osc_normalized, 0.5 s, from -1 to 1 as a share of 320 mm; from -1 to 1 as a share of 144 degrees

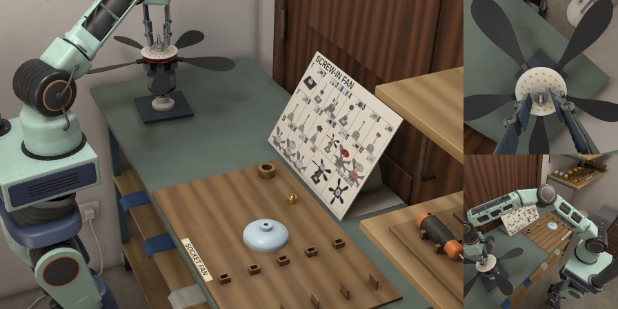R 486 412 245, 0 0 -100, -74 68 0, 39. Base. Camera -299 -1432 1122, 41 73 -54, 87 -49 -1

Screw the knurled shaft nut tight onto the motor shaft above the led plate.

[0.000, 0.001, 0.000, 0.000, 0.000, 0.013, 0.43, 0.000, 0.000, 0.000]
